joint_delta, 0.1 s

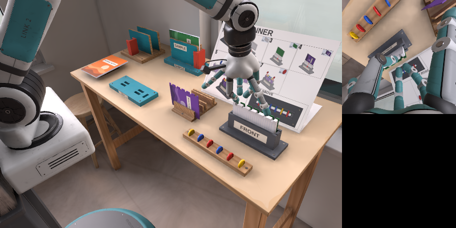R joints 24 29 95 3 50 -30, 600 -234 951, 11 -1 -99, 99 6 11, 18, tips 0 -17 147, 112 -36 130, 10 13 147, -10 14 147, -113 -37 129. Torso joints 642. Camera 70 -624 1395, 44 65 -61, 78 -62 -10

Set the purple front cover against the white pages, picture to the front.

R461459565497476539501t500499501i502499498m500500500r500500500l500500500
